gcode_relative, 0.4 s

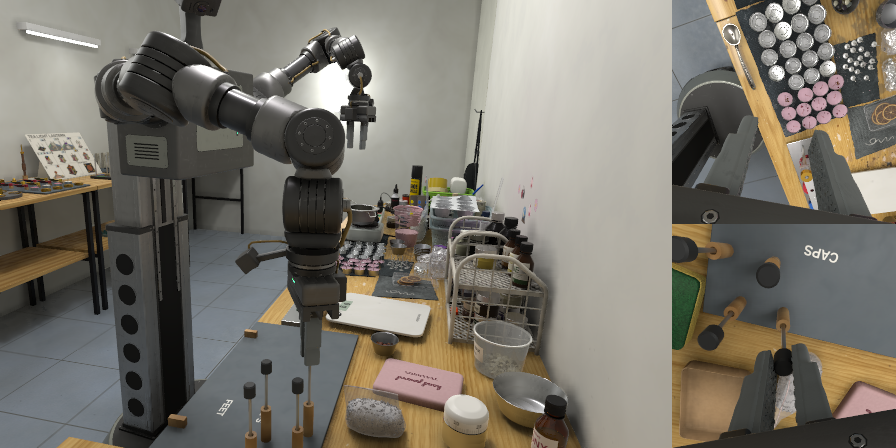R 598 -514 141, 0 0 -100, -57 82 0, 14. L 402 349 370, 0 0 -100, 92 -40 0, 40. Base. Camera 803 -1037 461, -31 92 -24, 95 32 4

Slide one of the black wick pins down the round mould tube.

T1 G91 G1 X-8.2 Y25.2 Z69.3 A0.0 B-0.3 C1.5 S0.4
